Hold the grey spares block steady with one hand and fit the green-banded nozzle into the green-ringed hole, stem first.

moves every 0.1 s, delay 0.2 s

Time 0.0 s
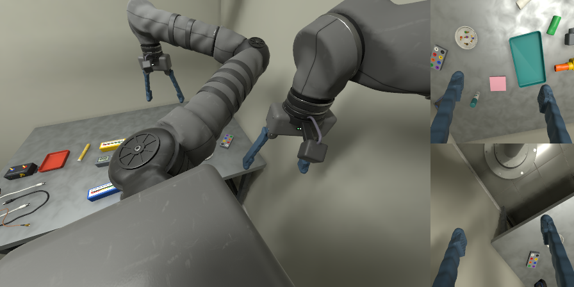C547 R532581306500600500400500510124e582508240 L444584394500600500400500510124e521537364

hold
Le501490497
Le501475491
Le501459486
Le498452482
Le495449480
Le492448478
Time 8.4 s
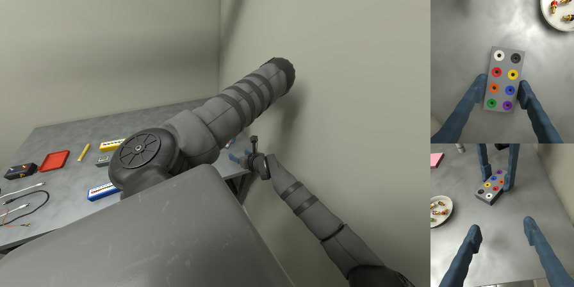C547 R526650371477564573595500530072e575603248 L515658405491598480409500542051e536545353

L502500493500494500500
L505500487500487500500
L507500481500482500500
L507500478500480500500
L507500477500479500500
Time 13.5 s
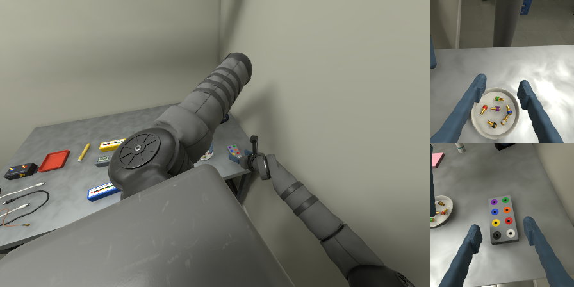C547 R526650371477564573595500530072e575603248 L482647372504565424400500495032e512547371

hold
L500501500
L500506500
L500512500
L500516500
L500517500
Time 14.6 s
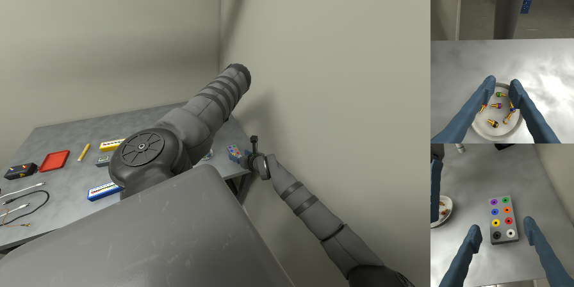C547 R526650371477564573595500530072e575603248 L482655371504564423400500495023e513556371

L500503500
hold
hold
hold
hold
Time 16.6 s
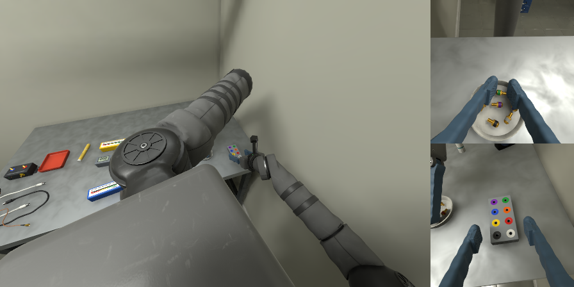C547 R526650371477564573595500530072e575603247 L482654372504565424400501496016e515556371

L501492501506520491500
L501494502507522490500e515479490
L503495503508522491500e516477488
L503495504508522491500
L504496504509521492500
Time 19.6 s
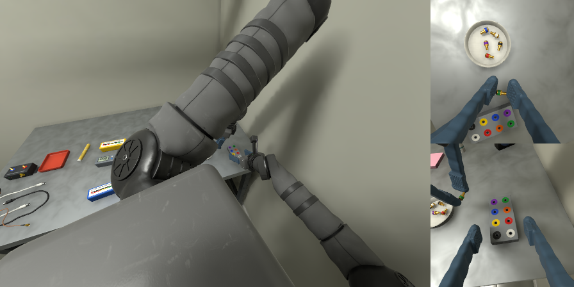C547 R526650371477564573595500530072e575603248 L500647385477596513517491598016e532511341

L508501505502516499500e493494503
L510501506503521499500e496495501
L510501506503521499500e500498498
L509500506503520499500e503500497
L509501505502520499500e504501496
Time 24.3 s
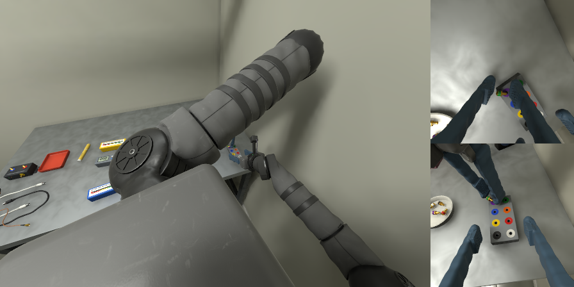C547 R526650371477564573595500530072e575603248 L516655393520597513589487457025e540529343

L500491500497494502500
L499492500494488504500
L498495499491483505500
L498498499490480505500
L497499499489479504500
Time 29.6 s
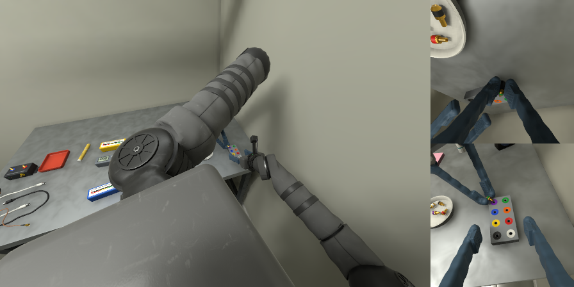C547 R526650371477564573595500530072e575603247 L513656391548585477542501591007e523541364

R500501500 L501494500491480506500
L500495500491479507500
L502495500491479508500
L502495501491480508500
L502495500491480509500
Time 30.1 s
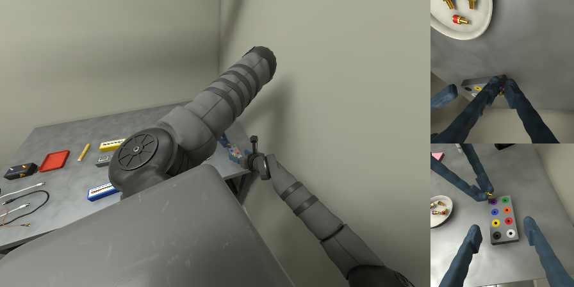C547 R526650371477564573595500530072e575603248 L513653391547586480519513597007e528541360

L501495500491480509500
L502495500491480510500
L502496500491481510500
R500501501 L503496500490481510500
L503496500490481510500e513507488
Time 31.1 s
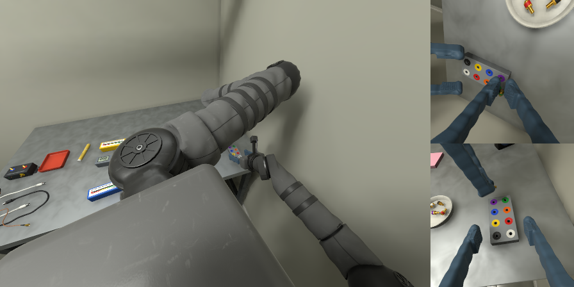C547 R526650372477564573595500530072e574603248 L515649391532592478456535583007e540547349

L504497499488481510500
L504497499488481509500
L504497499487482509500
L504497499487482508500
R500501500 L505497500487482508500
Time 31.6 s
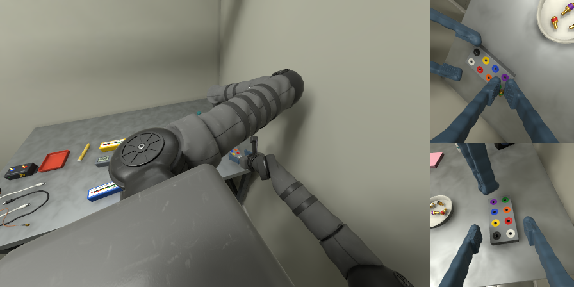C547 R526650372477564573595500530072e574603248 L517647390525592469429539558007e542551347

L505498499487482507500
L505498499486482507500
L505498499486482506500
L505498499486482506500
L505499499486482505500
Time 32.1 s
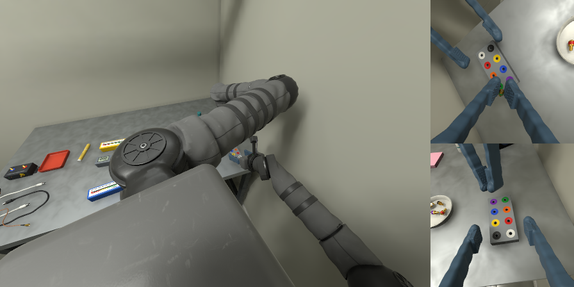C547 R526651372477564573595500530072e574603248 L519646390524587458412538529007e539555350

L505499499485481505500
L505499499485481504500
L505499499485482504500
L505500499485482503500
R500501500 L505500499485482503500
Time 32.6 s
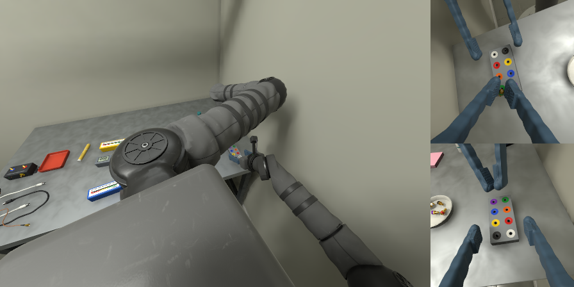C547 R526651372477564573595500530072e574603248 L521646389530580448406534499007e534559356

L505501500485482502500e482505515
L505500500485482502500
L505501500485482502500
L504501500485481503500
L504502500485481503500
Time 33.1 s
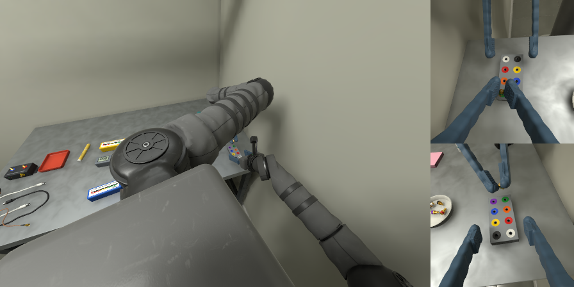C547 R526651372477564573595500530072e574603248 L523646389541569441409526468007e527561362

L503503500485481503500
L504504500485482503500
L503504500485482504500
R500501500 L502505500486482505500e490506506
L502505501487482505500e491503505
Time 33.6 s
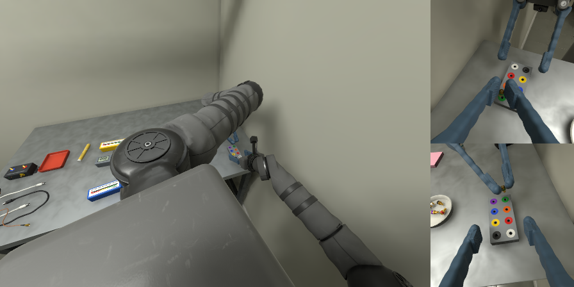C547 R526651372477564573595500530072e574603248 L525647389554558439421511440007e522566365

L501503501491487504500
hold
L500500500
hold
hold
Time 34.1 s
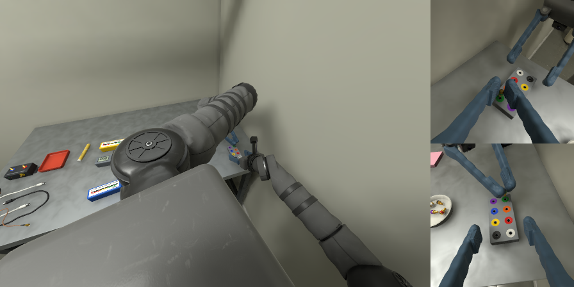C547 R526651372477564573595500530072e574603248 L525648389562553443434497425007e520567367

R500505500 L500503499
R500510499500499500500 L499505499
R500514499 L499507499
R500513500 L500506500
hold
hold
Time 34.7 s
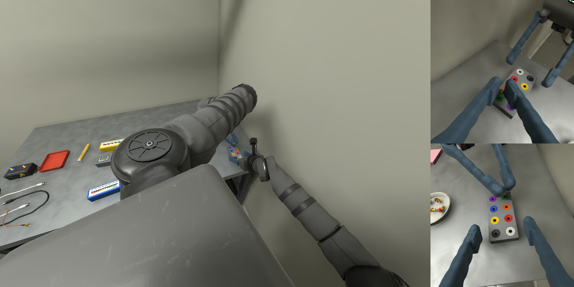C547 R526654371477564573595500531072e573605247 L525650389562553443434497425007e519569367

hold
hold
R500500500500500500474
hold
hold
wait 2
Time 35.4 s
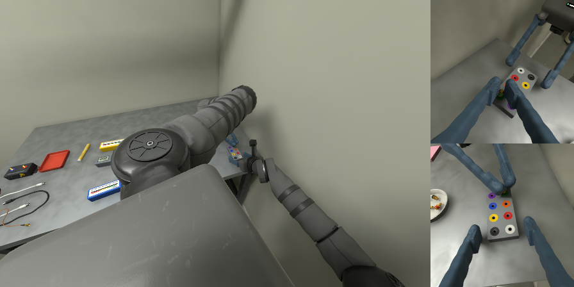C547 R526656372477564573595500531071e573605247 L525651389562553443434497425007e519569367

hold
hold
hold
R500500500500500500492
hold
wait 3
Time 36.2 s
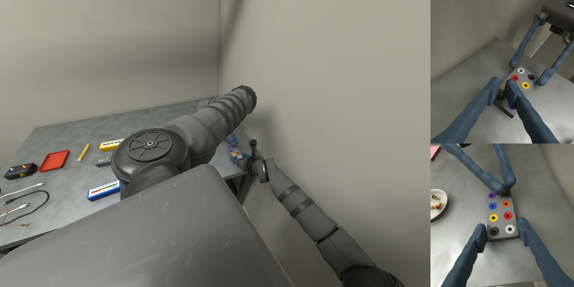C547 R526656372477564573595500531051e573605247 L525651389562553443434497425007e519569367

hold
L500502500500500499500
L500503500
hold
hold
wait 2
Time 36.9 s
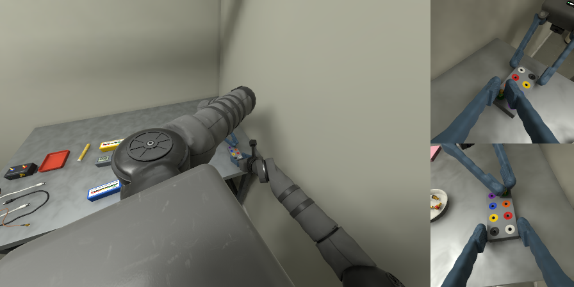C547 R526656372477564573595500531051e573605247 L525651389563553443434498425007e519570367

L499501500
L499502500
L500503500
L500503500
L500503500
L500503500
L500503500
L500504500
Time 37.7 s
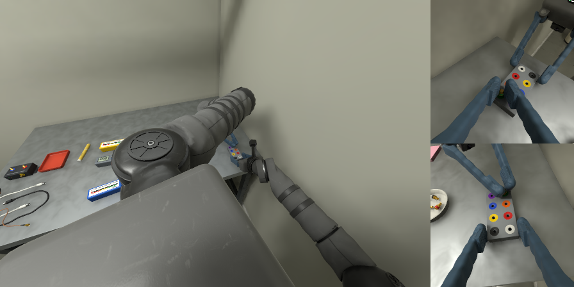C547 R526656372476564573595500531051e573605247 L525652389563553443434498425007e519571367

L500500500
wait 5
L500500500500500500509
hold
hold
hold
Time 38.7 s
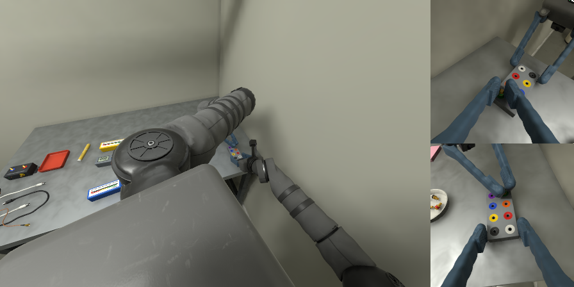C547 R526656372477564573595500531051e573605247 L525652389563553443434498425007e519571367

hold
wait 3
L500496500500500500540
L500492500501501501540
L500491498504505505540
L499494497508510509540
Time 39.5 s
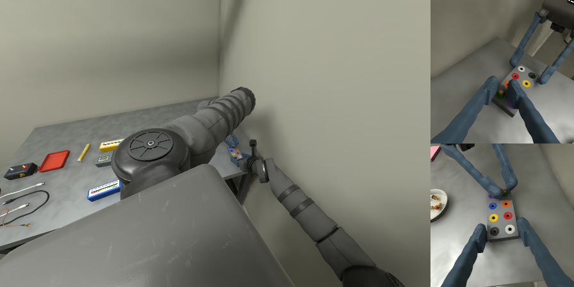C547 R526656372477564573595500531051e573605247 L525651389563553443433498425017e519570367

L499496495511513511540
L498498493512514511535
L498499491513514511500
L498500490513514510500
L498501489514514510500
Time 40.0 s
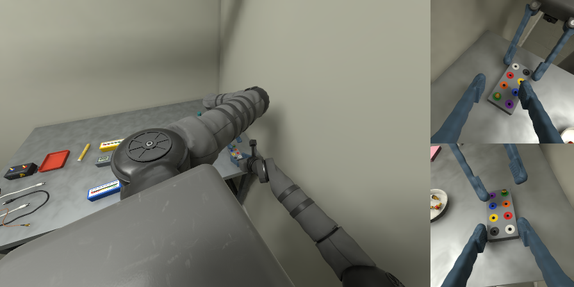C547 R526656372477564573595500531051e573605247 L524649387545569443422498437068e531568358

L498502489514514509500
L499503490515514509500
L499505491515514508500
L498506493515515507500e525511460
L499507494515514507500e521513462
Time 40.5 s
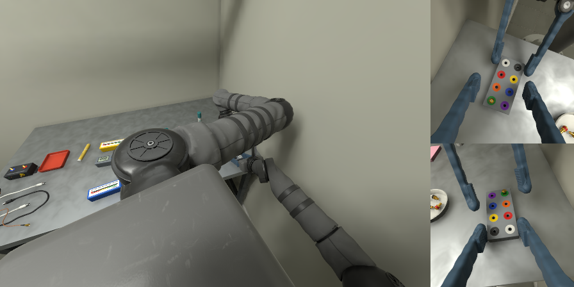C547 R526656372477564573595500531051e573605247 L523650383524585453411499454072e545571342

L499510497513512505500
L499513498510509504500
L499515500506505502500
L499515500
L500511500
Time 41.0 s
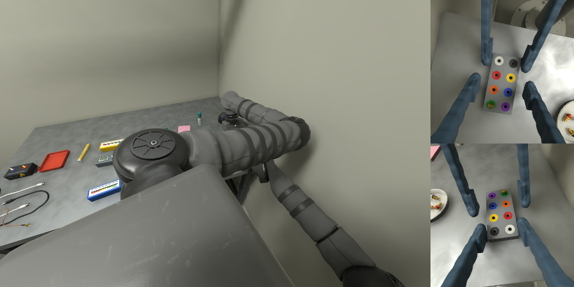C547 R526656372477564573595500531051e573605247 L523655381511594467405500469072e551577329

hold
hold
L500500500
hold
R500500500500500500525 L500500500500500500474
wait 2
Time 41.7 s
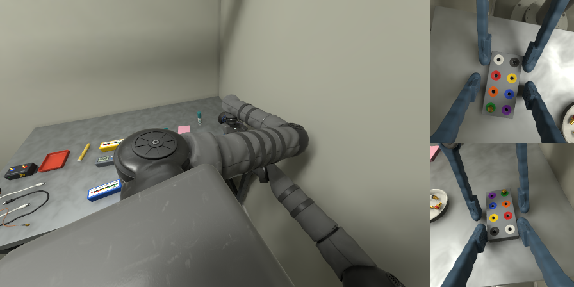C547 R526656372477564573595500531051e573605247 L523657381511594467405500469072e550580328

hold
hold
hold
R500499500 L499500501500501500500
R500495499 L497500506500506500490
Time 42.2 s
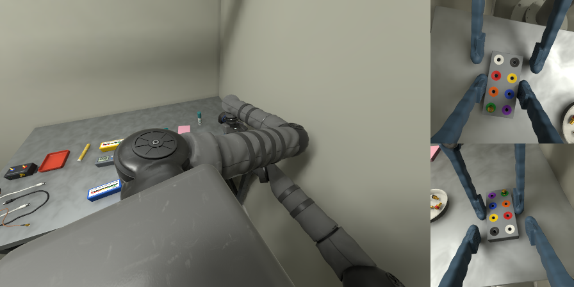C547 R526656372477564573595500531076e573605247 L523657381511594467405500469052e550580328

R501490496 L495500513500512500500
R503484491 L493500519500518500500
R505482486 L491500522500521500500
R506482484 L490500524500522500500
R505485485 L490500524500522500500
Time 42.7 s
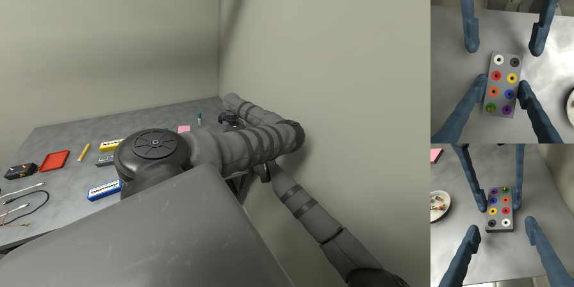C547 R527650368477564573595500530076e576604245 L521657387504594465401500490051e548579333

R504490490 L491500524501522500500
L491500524501522500500
R501499498 L491500524501522500500
L490500524500522500500e490496515
L491500522500520500500
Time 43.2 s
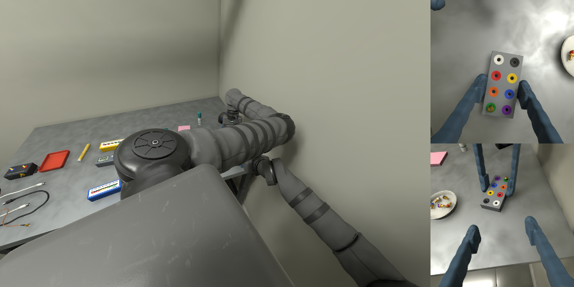C547 R528647365477564573595500531076e581603243 L517657398492594466403500523051e544578340

L493500519500517500500
L496500513501512500500
L498500506
hold
hold
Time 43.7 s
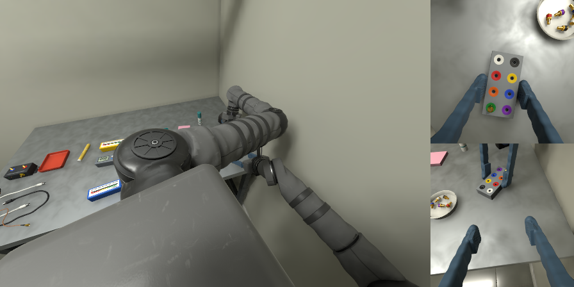C547 R528647365477564573595500531076e581603242 L514657404486594469409500541051e541578345

L500500500500500500532
hold
hold
hold
hold
hold
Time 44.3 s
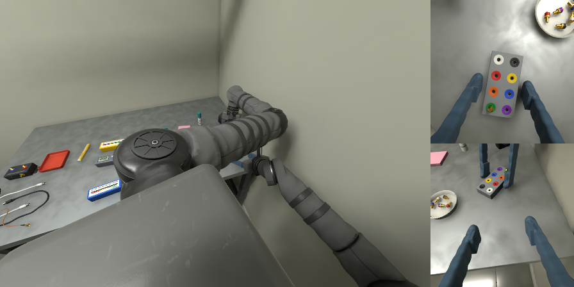C547 R528647365477564573595500531076e581603243 L514657404486594469409500541083e541578345

L500499500
L500493500
L500486500
L497474500
L491465499
L478459498
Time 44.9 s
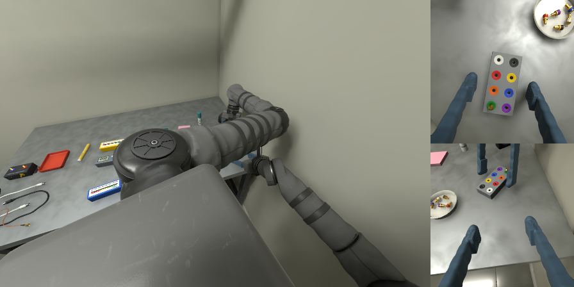C547 R528647365477564573595500531076e581603242 L514652404486594469409500541083e542575344

L466459497
L461463497e497470509
L465470497e496474509
L478481497
hold
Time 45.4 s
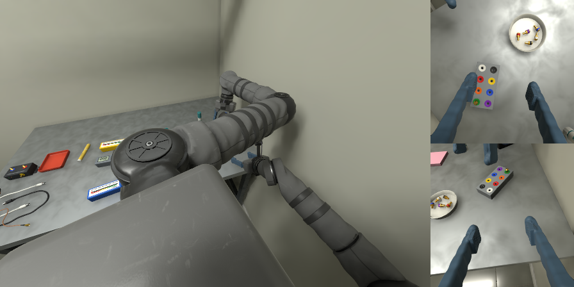C547 R528647365476564573595500531076e581603242 L502637403486594469409500541083e542563347

hold
hold
hold
hold
hold
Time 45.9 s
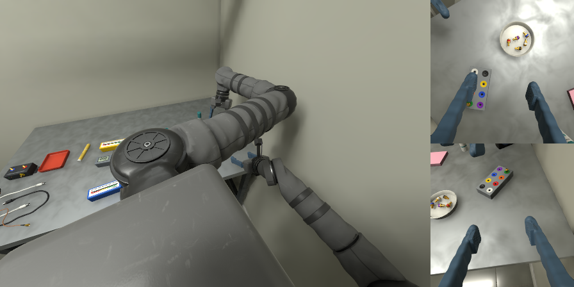C547 R528647365477564573595500531076e581603243 L499635403486594469409500541083e542561347

hold
hold
hold
hold
hold
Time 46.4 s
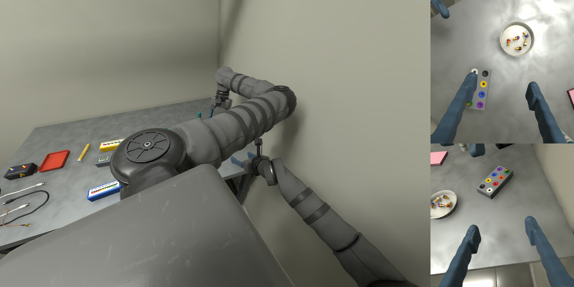C547 R528647365477564573595500531076e581603243 L499635403486594469409500541083e542561347

hold
hold
hold
hold
hold
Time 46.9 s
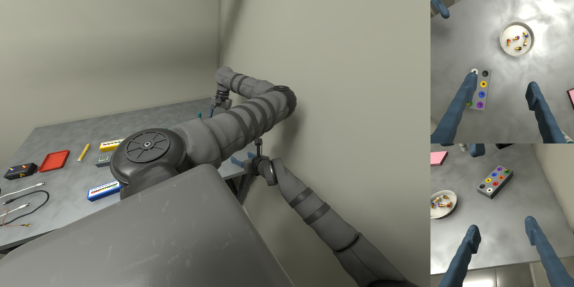C547 R528647365477564573595500531076e581603243 L499635403486594469409500541083e542561347

done
